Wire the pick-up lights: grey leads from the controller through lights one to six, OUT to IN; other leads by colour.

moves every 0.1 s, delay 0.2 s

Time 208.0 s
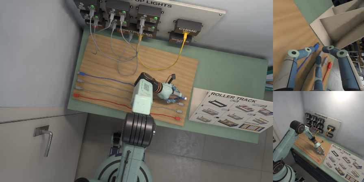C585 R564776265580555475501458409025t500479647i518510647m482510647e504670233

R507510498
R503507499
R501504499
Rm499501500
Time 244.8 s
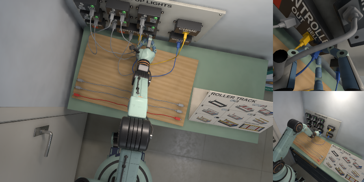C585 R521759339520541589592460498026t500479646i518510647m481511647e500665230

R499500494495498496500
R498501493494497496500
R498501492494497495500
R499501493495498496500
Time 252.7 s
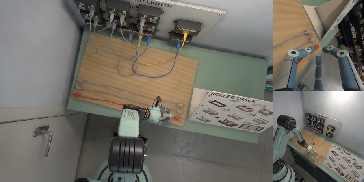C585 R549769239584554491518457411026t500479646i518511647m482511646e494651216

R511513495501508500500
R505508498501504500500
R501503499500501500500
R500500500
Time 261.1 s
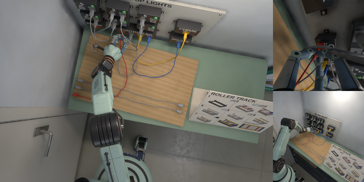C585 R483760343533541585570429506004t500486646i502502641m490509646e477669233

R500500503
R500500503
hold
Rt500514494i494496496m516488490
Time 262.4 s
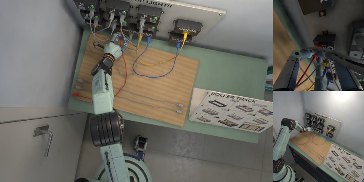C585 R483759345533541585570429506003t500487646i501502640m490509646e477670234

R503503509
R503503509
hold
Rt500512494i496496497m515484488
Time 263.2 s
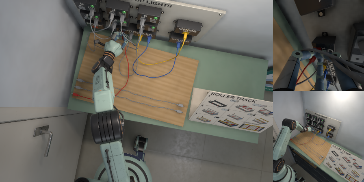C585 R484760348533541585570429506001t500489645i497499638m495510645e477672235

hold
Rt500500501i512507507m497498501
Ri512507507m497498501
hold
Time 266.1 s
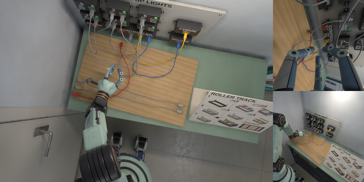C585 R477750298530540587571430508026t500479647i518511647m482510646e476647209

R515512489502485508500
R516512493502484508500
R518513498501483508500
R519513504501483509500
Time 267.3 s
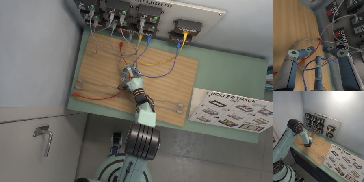C585 R492769305465538586573454550026t500479647i518511647m482510646e506661224

R497505508
R498502503
hold
hold
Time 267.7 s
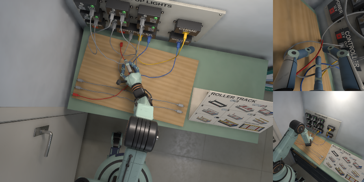C585 R490773310465538586573453550026t500479647i518511647m482510646e505666229

hold
hold
hold
hold
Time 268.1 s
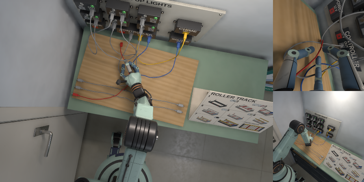C585 R490772310465538586573453550026t500479647i518511647m482510646e505666229

Rt500502500i498498500m502499500
Rt500505500i495497500m504498500
Rm504498500
Rt500505500i495497500m504498500
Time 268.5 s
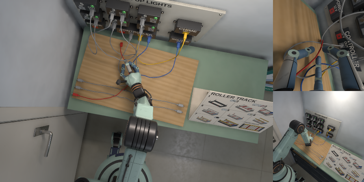C585 R490772310465538586573453550025t500479647i518511647m482510646e505666229

Rt500505500i495497500m504498500
Rt500505500i495497500m504498500
Rt500505500i495497500m504498500
Rt500505500i495497500m505498500
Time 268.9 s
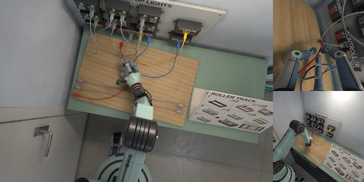C585 R490772310465538586573453550012t500486647i512507647m487507647e505666229

Rt500505500i494497499m505498500
Rt500505500i494497499m505497500
Rt500506500i493496499m505497500
Rt500507499m506496499
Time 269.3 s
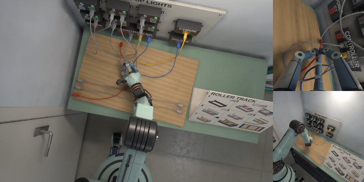C585 R490772310465538586573453550002t500491647i508505648m491506647e505666229

Rt500504498i494496498m504497498
Rt500512493i486491491m513491492
Rt500519489i478487484m521487485
Rt500524486i473484479m526484481
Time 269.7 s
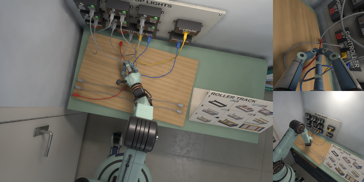C585 R490772310465538586573453550001t500492649i506504649m492506649e505666229

Rt500523487
Rm522486483
hold
hold
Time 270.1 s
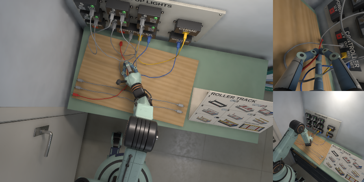C585 R490772310465538586573453550000t500493648i506504649m495503647e505666229

hold
hold
hold
hold
hold
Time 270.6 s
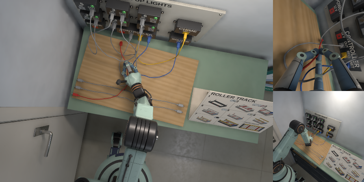C585 R490772310465538586573453550000t500493648i506504649m495504647e505666229

hold
hold
hold
Ri474486480
hold
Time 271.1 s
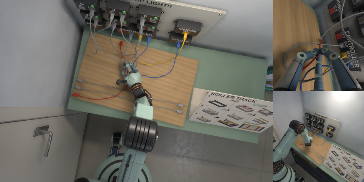C585 R490772310465538586573453550000t500493648i505502648m495504647e505666229

hold
R501500499
R501497496500501500500
R502493492499502500500
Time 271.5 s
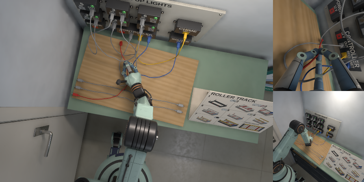C585 R490772310465538586573453550000t500493648i505501648m495504647e505666229

R503489487498504500500
R505485483498505499500
R506483480499506499500
R506482479498507500500
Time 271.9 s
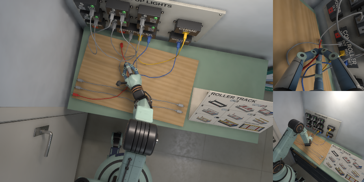C585 R491770307468539586574454548000t500493648i505502648m495504647e504662226

R506483480497511500500
R506484482497514499500
R506485484497516499500
R506486485497516500500
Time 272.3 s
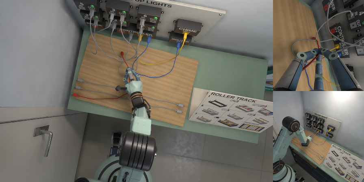C585 R494762298479542588580455540000t500493648i505502648m495504647e501653217

R505488486497514500500
R504490489497511500500
R502495494498506500500
hold
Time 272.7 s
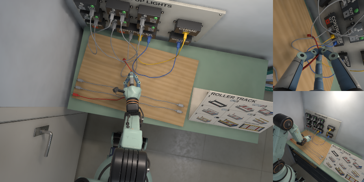C585 R497757292497545589586455525000t500493648i505502648m495504647e495645207

hold
hold
hold
hold
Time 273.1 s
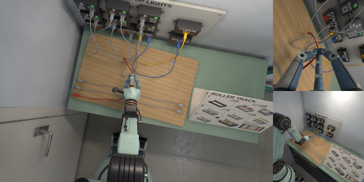C585 R498755290504547588588456520000t500493648i505502648m495504647e494644204

hold
hold
hold
hold
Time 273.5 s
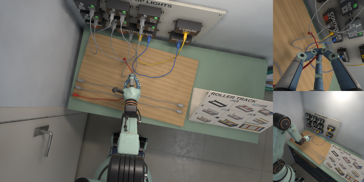C585 R498755290504547588588456520000t500493648i505502648m495504647e494644204

R501493499497502500500
R502486497494503500500
R502480494491505501500
R503477493489507502500
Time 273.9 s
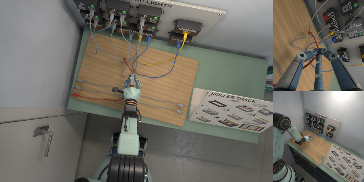C585 R499754290505549587588456520000t500493648i505502648m495504647e493643203

R503478491489510502500
R503482490491513502500
R503486490493514502500
R504489490495514502500
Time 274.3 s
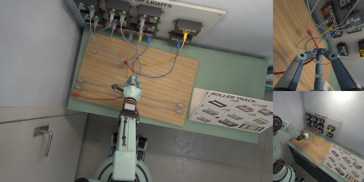C585 R501745287513561578590460516000t500493648i505502648m495504647e491636187

R504491491496514502500
R504494492496511502500
R502497495497506501500
hold
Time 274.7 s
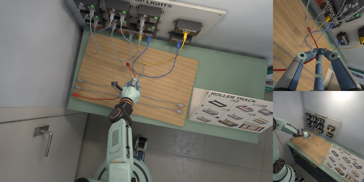C585 R503740282527568569593463500000t500493648i505502648m495504647e490634180

hold
R501501500500501500500
hold
hold
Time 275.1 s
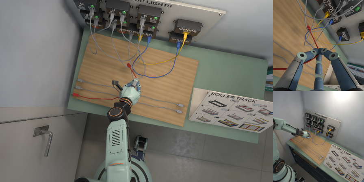C585 R503739281530570565593464496000t500493648i505502648m495504647e490633179

hold
hold
hold
hold
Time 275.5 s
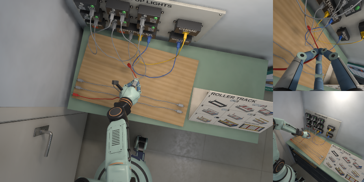C585 R503740281530570565593464495000t500493648i505502648m495504647e490634179

hold
R500498499
R501493496501500499500
R502486492502500499500
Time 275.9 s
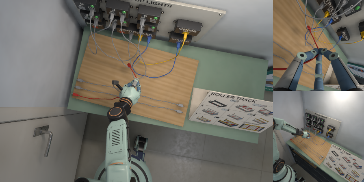C585 R503740281530570565593464495000t500493648i505502648m495504647e490634179

R502479488503500499500
R502475486503500499500
R503476487503500498500
R502481489503500499500
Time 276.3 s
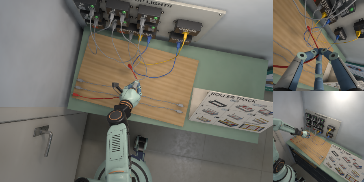C585 R504734278531567567593463494000t500493648i505502648m495504647e491632172

R501490494
hold
R500500500
hold
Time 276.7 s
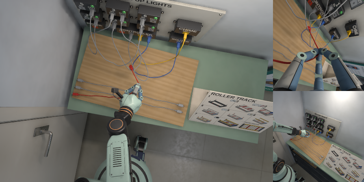C585 R505726273532564570592462493000t500493648i505502648m495504647e491631161

hold
hold
R501500499498497495500
R502500498496495489500
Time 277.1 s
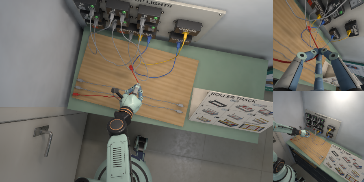C585 R505726273532564570592462493000t500493648i505502648m495504647e491631161

R503500498495494487500
R503500498494493486500
R503500497493492485500
R503501497493492485500
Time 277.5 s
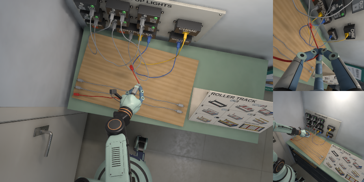C585 R506726273536563568586448503000t500493648i505502648m495504647e491631162

R504501497493493485500
R504500497493493486500
R503500497493492486500
R503500497492492486500
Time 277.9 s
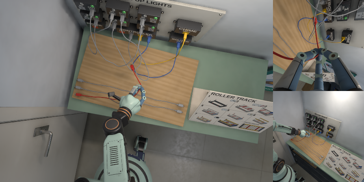C585 R508726271543562566571432518000t500493648i505502648m495504647e492631163

R503500497492493486500
R503500497492493487500
R503501497492494488500
R502501497493495490500
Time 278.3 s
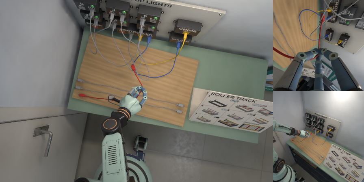C585 R509726270547560565554423532000t500493648i505502648m495504647e492631164

R501500499496497494500
hold
hold
hold
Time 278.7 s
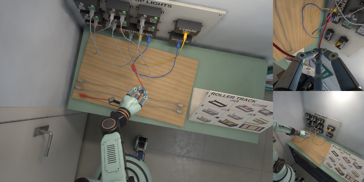C585 R510726269551559563540419544000t500493648i505502648m495504647e492632165

R500496495499497497500
R499491490498495494500
R498489488497495493500
R498491490497495493500
R499495494498497495500
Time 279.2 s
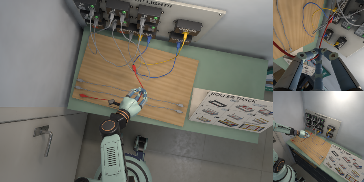C585 R510724267551558564534418547000t500493648i505502648m495504647e492631162

hold
hold
hold
hold
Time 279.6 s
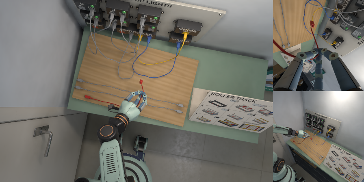C585 R509721265552556564526418550000t500493648i505502648m495504647e493631158

hold
hold
hold
hold
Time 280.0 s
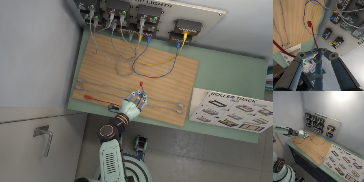C585 R509721265552556564527418550000t500493648i505502648m495504647e493631158

hold
hold
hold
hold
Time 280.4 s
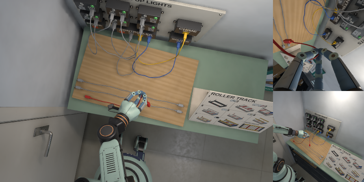C585 R509721265552556564527418550000t500493648i505502648m495504647e493631158

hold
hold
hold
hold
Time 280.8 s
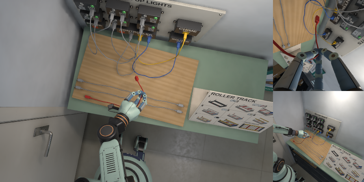C585 R509721265552556564527418550000t500493648i505502648m495504647e493631158

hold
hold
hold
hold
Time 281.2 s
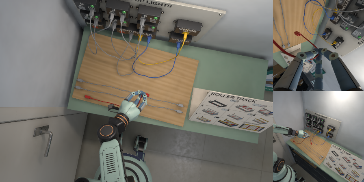C585 R509721265552556564527418550000t500493648i505502648m495504647e493631158

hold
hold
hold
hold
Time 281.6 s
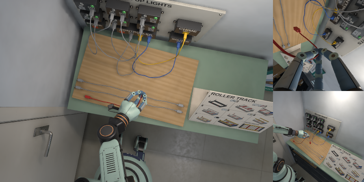C585 R509721265552556564527418550000t500493648i505502648m495504647e493631158

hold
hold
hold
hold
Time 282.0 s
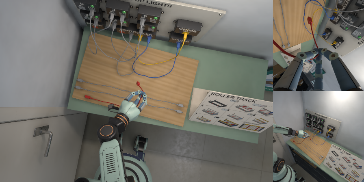C585 R509721265552556564527418550000t500493648i505502648m495504647e493631158

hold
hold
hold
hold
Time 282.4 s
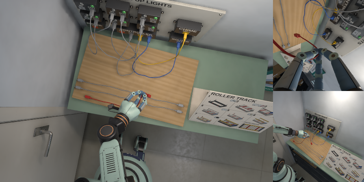C585 R509721265552556564527418550000t500493648i505502648m495504647e493631158

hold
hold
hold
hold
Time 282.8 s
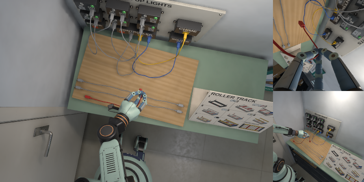C585 R509721265552556564527418550000t500493648i505502648m495504647e493631158

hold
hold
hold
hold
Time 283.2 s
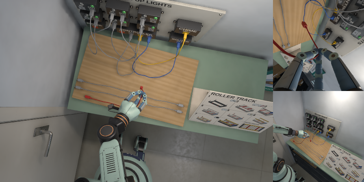C585 R509721265552556564527418550000t500493648i505502648m495504647e493631158

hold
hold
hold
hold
